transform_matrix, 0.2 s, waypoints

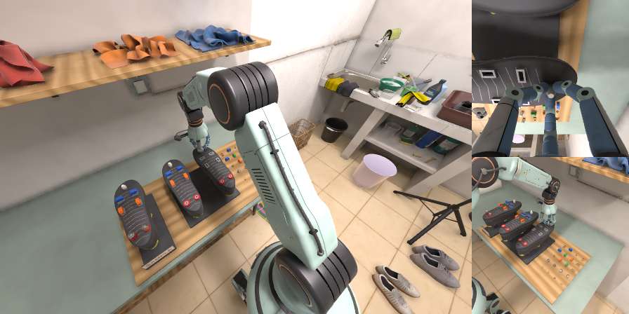R 565 -26 172, 0 0 -100, 87 -49 0, 10, tips 0 -12 146, 11 7 146, -13 7 146. Base. Camera 35 163 714, 53 -40 -75, -60 -80 0
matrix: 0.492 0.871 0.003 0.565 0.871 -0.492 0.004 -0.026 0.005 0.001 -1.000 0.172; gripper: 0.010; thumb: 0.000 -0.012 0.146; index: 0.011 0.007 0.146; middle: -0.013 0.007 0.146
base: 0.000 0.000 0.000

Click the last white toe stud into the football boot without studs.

matrix: 0.492 0.871 0.003 0.564 0.871 -0.492 0.004 -0.026 0.005 0.001 -1.000 0.167; gripper: 0.000; thumb: 0.000 0.000 0.140; index: -0.004 -0.002 0.137; middle: 0.002 -0.002 0.137
